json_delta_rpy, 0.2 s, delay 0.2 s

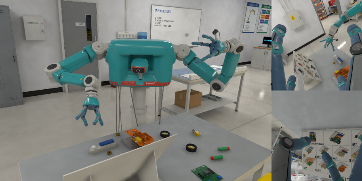R 502 -265 1049, 62 2 -78, 37 87 32, 32, tips 0 -23 123, 96 0 109, 0 23 123, -92 0 112. L 359 286 1395, 23 -97 -9, -90 -25 36, 126, tips 0 73 123, 73 0 123, 0 -73 123, -73 0 123. Base. Camera 1397 -90 1498, -95 4 -30, 4 100 2

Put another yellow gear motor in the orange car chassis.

{"right": {"position": {"x": 1.3, "y": 0.0, "z": -0.3}}, "left": {"position": {"x": 1.7, "y": 0.1, "z": -0.1}}, "base": {"forward": 1.5, "left": 0.1, "turn_left": -0.1}}
